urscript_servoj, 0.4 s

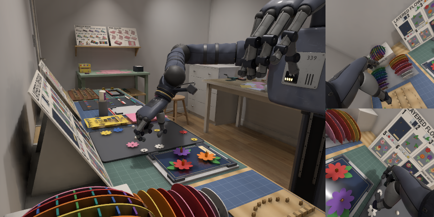R joints 88 43 -101 100 54 -56 60, 605 -155 58, 0 0 -100, 98 18 0, 29, tips 15 17 107, 16 78 109, 7 43 73, -10 40 65, -21 39 59. L joints 77 33 -35 103 51 -115 40, 563 206 315, 0 0 -100, -100 0 0, 96, tips 15 12 123, 21 -106 124, 4 -106 125, -13 -107 122, -28 -104 102. Torso joints 646. Base. Camera 896 445 345, -46 -85 -26, -88 48 2
servoj([1.5412, 0.7480, -1.7558, 1.7449, 0.9511, -0.9768, 1.0552]) # right
rq_move(178) # right
set_thumb([0.015, 0.017, 0.107]) # right
set_index([0.016, 0.078, 0.109]) # right
set_middle([0.007, 0.043, 0.073]) # right
set_ring([-0.010, 0.040, 0.065]) # right
set_little([-0.021, 0.039, 0.059]) # right
servoj([1.3373, 0.5733, -0.6031, 1.7977, 0.8955, -2.0113, 0.7056]) # left
rq_move(0) # left
set_thumb([0.015, 0.012, 0.123]) # left
set_index([0.021, -0.106, 0.124]) # left
set_middle([0.004, -0.106, 0.125]) # left
set_ring([-0.013, -0.107, 0.122]) # left
set_little([-0.028, -0.104, 0.102]) # left
set_torso([0.646])
set_base([0.000, 0.000, 0.0000])

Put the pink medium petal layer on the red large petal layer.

servoj([1.5189, 0.8494, -1.7687, 1.6356, 0.9775, -0.9098, 0.9909]) # right
rq_move(181) # right
set_thumb([0.016, 0.017, 0.106]) # right
set_index([0.016, 0.077, 0.107]) # right
set_middle([0.007, 0.044, 0.073]) # right
set_ring([-0.010, 0.040, 0.066]) # right
set_little([-0.021, 0.039, 0.060]) # right
set_base([0.000, 0.000, -0.0003])
